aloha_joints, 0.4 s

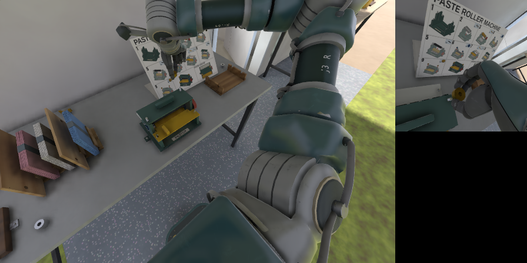R joints 130 58 -124 114 -108 83 -89, 531 -274 229, -1 0 -100, 79 -62 -1, 18, tips 15 28 124, 24 61 125, 6 62 125, -10 43 56, -22 42 51. Torso joints 638. Base. Head -39 57. Camera 106 -47 548, 42 -35 -84, -63 -77 0
[2.266, 1.021, -2.157, 1.993, -1.892, 1.453, -1.551, 0.19, 0.015, 0.028, 0.124, 0.024, 0.061, 0.125, 0.006, 0.062, 0.125, -0.010, 0.043, 0.056, -0.022, 0.042, 0.051, 0.638, 0.000, 0.000, 0.000, -0.685, 0.989]

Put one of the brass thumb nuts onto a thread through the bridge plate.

[2.232, 1.247, -2.115, 2.014, -1.874, 1.163, -2.174, 0.04, 0.018, 0.053, 0.115, 0.021, 0.048, 0.121, 0.006, 0.050, 0.120, -0.011, 0.042, 0.056, -0.021, 0.041, 0.051, 0.637, 0.000, 0.000, 0.000, -0.685, 0.989]
